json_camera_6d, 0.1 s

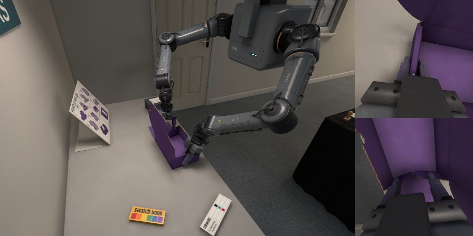R -57 62 1133, 3 89 46, -90 22 -37, 69. L 32 223 992, -50 82 29, -43 -52 74, 24. Base. Camera 760, 2 -84 -55
{"right": {"position": [-0.057, 0.062, 1.133], "rotation": [0.427, 0.406, -0.808, -0.904, 0.217, -0.369], "gripper": 0.069}, "left": {"position": [0.032, 0.223, 0.992], "rotation": [-0.754, -0.249, -0.607, -0.426, -0.519, 0.742], "gripper": 0.024}, "base": [0.000, 0.000, 0.000]}

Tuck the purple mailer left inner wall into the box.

{"right": {"position": [-0.055, 0.067, 1.139], "rotation": [0.426, 0.409, -0.807, -0.904, 0.223, -0.364], "gripper": 0.070}, "left": {"position": [0.035, 0.226, 0.992], "rotation": [-0.758, -0.258, -0.598, -0.426, -0.498, 0.755], "gripper": 0.014}, "base": [0.000, 0.000, 0.000]}
